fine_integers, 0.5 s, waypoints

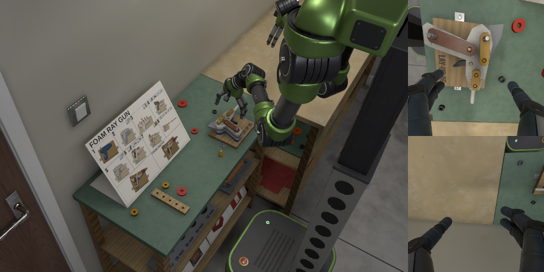R 421 -460 297, 23 -11 -97, -7 99 -13, 86, tips 0 -52 145, 12 52 147, -12 51 146. L 445 -125 102, 5 0 -100, 100 2 5, 115, tips 0 67 146, 12 -65 147, -12 -65 147. Base. Camera -116 1025 1281, 35 -59 -73, -84 -54 3
42128,-46011,29718,-1284,29032,-1710,8642,0,-5228,14511,1151,5163,14670,-1152,5087,14647,44543,-12505,10175,21823,22158,578,11477,0,6688,14629,1151,-6529,14732,-1151,-6469,14732,0,0,0

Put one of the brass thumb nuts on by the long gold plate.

42156,-46006,29775,-1287,29031,-1730,8747,0,-5184,14506,1151,5143,14674,-1152,5152,14644,45553,-1148,12175,20473,23563,436,7454,0,4552,14549,1152,-4403,14651,-1151,-4344,14651,8,36,2
